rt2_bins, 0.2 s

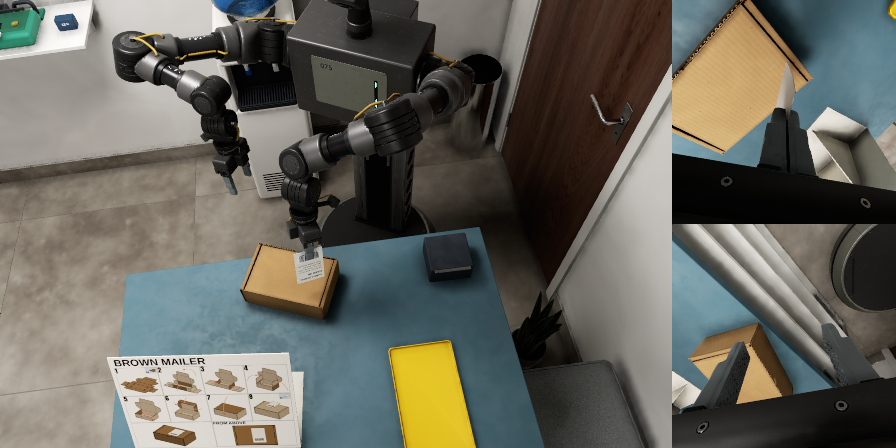R 414 -228 211, 14 13 -98, -99 -1 -14, 70. L 561 58 222, 27 11 -96, 68 68 27, 0. Base. Camera 1152 493 1489, -46 -27 -84, -40 91 -7

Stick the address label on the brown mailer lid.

0 128 128 128 128 128 128 93 140 109 129 140 123 84 254 128 128 128
